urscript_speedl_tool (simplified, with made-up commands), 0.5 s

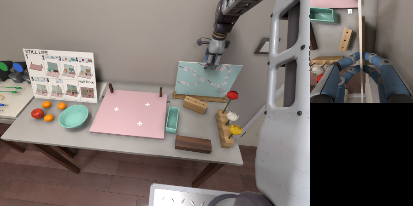R 282 453 630, 1 100 0, 11 0 99, 0, tips 18 -8 147, 18 8 147, -18 8 147, -18 -8 147. Base. Camera 703, 0 77 64, 100 0 0

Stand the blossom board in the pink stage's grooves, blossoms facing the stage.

speedl(in_tool([0.032, -0.001, -0.128, 0.00, 0.00, 0.00]), a=5)
rq_move(255)
set_thumb([0.000, 0.021, -0.015])
set_index([0.000, -0.026, -0.022])
set_middle([0.000, -0.024, -0.020])
set_ring([0.000, 0.027, -0.024])
set_base([0.000, 0.000, 0.000])
